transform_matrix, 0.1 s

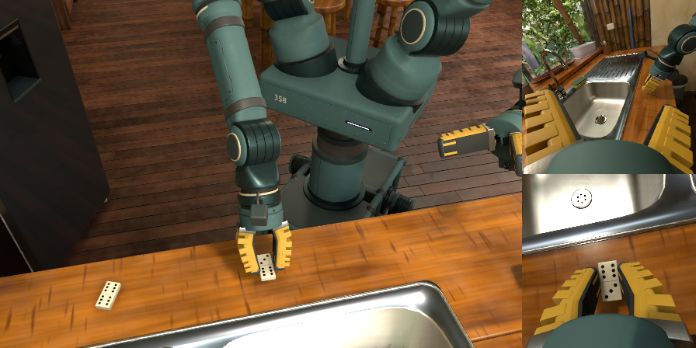R 649 134 46, 39 37 -84, 68 -73 0, 22. L 437 362 223, 92 -38 -7, -37 -84 -39, 87. Camera 1035 375 653, -62 -40 -67, -54 84 0
right matrix: 0.613 0.685 0.394 0.649 0.576 -0.729 0.370 0.134 0.541 0.000 -0.841 0.046; gripper: 0.022
left matrix: -0.088 -0.372 0.924 0.437 -0.386 -0.842 -0.376 0.362 0.918 -0.390 -0.069 0.223; gripper: 0.087

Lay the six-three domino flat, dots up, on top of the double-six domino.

right matrix: 0.649 0.635 0.418 0.683 0.534 -0.772 0.344 0.094 0.541 0.000 -0.841 0.056; gripper: 0.017
left matrix: -0.088 -0.372 0.924 0.437 -0.387 -0.842 -0.375 0.362 0.918 -0.390 -0.070 0.223
